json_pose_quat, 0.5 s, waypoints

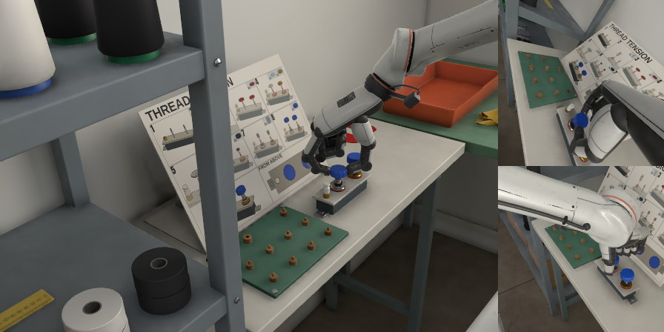R 541 -17 67, -1 0 -100, 75 66 -1, 15, tips 24 41 154, 25 93 156, 9 62 94, -14 58 84, -30 58 75. Base. Camera -41 831 656, 62 -62 -48, -72 -69 -5
{"arm": {"position": [0.541, -0.017, 0.067], "rotation": [0.002, -0.411, -0.912, 0.002], "gripper": 0.015, "thumb": [0.024, 0.041, 0.154], "index": [0.025, 0.093, 0.156], "middle": [0.009, 0.062, 0.094], "ring": [-0.014, 0.058, 0.084], "little": [-0.030, 0.058, 0.075]}, "base": [0.000, 0.000, 0.000]}

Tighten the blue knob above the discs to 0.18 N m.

{"arm": {"position": [0.540, -0.017, 0.068], "rotation": [-0.004, -0.562, -0.827, 0.000], "gripper": 0.001, "thumb": [0.026, 0.055, 0.149], "index": [0.027, 0.077, 0.149], "middle": [0.009, 0.065, 0.089], "ring": [-0.014, 0.060, 0.080], "little": [-0.031, 0.060, 0.072]}}
